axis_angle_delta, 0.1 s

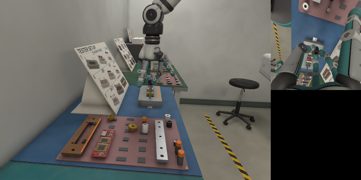R 570 57 129, 0 0 -100, 94 -35 -1, 16, tips 0 -14 147, 109 -36 132, 9 14 148, -10 14 149, -112 -37 129. Camera 358 720 322, 37 -87 -32, -92 -40 2

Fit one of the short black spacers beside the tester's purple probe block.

position: 1.9 -5.9 0.9; rotation: -0.01 -0.01 1.00 2.5; gripper: 0.2; thumb: 0.0 0.6 -0.3; index: 0.3 -0.1 -0.3; middle: -0.3 -0.5 -0.3; ring: 0.3 -0.4 -0.2; little: 0.0 0.0 0.0
